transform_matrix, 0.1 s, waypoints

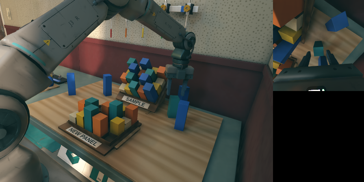R 687 -102 130, 1 0 -100, 55 -83 1, 54. Base. Camera 10 -317 408, 79 49 -38, 55 -83 7
matrix: 0.833 0.553 0.006 0.687 0.553 -0.833 -0.003 -0.102 0.003 0.006 -1.000 0.130; gripper: 0.054
base: 0.000 0.000 0.000

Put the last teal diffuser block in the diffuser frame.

matrix: 0.834 0.552 0.006 0.689 0.552 -0.834 -0.004 -0.102 0.003 0.006 -1.000 0.114
